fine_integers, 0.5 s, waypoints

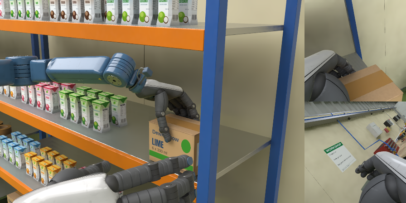R 723 -72 254, 60 80 -5, 78 -57 27, 136, tips 21 -16 175, 30 148 177, 6 149 178, -18 150 173, -40 147 146. L 862 460 129, 38 -22 -90, -74 -66 -15, 107, tips 19 0 177, 29 -129 178, 5 -127 178, -18 -125 173, -40 -146 146. Camera 724 -554 496, 4 96 -26, 100 -4 1
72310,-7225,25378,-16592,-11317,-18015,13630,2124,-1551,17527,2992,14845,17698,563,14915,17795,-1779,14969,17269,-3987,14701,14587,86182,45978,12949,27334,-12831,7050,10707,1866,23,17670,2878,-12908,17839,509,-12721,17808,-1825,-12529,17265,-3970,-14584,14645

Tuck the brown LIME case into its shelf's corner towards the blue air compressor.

72119,-7205,25482,-16566,-11323,-18039,13630,2119,-1548,17527,2995,14843,17699,560,14914,17796,-1782,14968,17270,-3989,14700,14588,86012,45945,12259,27317,-12850,7085,9211,2244,-3361,17668,2886,-11232,17888,590,-11796,17759,-1768,-12076,17257,-3979,-14610,14687
